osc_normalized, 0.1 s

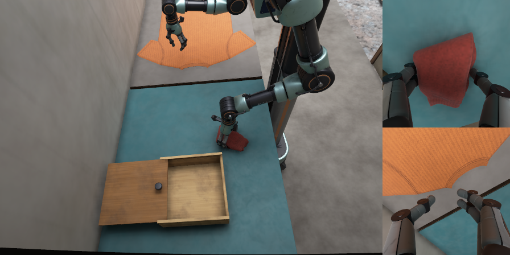R 424 -251 152, 0 0 -100, -80 60 0, 42, tips 0 -30 146, 12 29 147, -12 29 147. L 226 288 16, 0 0 -100, -64 -77 -1, 84, tips 0 54 146, 12 -47 147, -12 -47 147. Base. Camera 314 830 1013, 7 -53 -85, -99 7 -13

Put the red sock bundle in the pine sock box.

[0.000, 0.000, 0.000, 0.000, 0.000, 0.000, 0.34, 0.000, 0.000, 0.000, 0.000, 0.000, 0.000, 0.000, 0.000, 0.000, 0.000, 0.000, 0.000, 0.000, 0.000, 0.000, -0.05, 0.000, -0.018, 0.000, 0.000, 0.023, 0.000, 0.000, 0.023, 0.000, 0.000, 0.000, 0.000]
